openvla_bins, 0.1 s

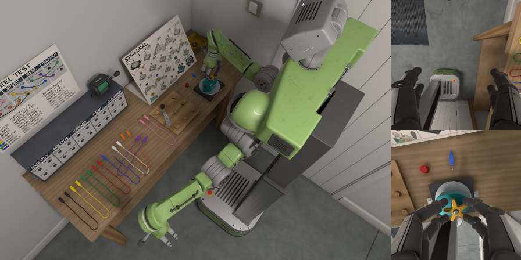R 84 -311 1518, -5 47 88, 71 -60 36, 27, tips 18 -21 147, 18 21 147, -18 22 147, -18 -22 147. L -146 392 1096, -5 46 89, -79 -57 25, 126, tips 18 74 147, 18 -74 147, -18 -74 147, -18 74 147. Base. Camera 1309, 4 -47 -88

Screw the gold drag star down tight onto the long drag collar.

128 130 131 128 126 124 53 128 129 128 128 127 128 128 126 128 128 130 128 128 128 128 128 128 128 255 128 128 128 128 128 128 128 128 128 128 128 128 128 128 128
